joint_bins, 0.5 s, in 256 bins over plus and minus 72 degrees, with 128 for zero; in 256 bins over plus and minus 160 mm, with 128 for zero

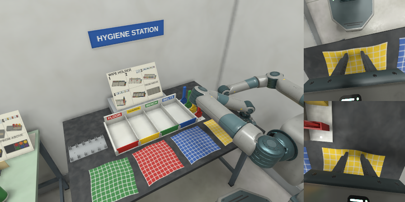R joints 90 15 -103 91 -91 77 74, 606 -6 11, 0 0 -100, 4 -100 0, 48. L joints 95 11 -110 125 -97 72 -64, 399 -14 9, 0 0 -100, -3 100 0, 49. Torso joints 665. Base. Camera -190 832 982, 75 -27 -60, -36 -93 -4

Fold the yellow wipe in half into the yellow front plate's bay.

127 128 128 127 128 128 128 95 127 129 128 128 127 127 127 93 128 128 128 128
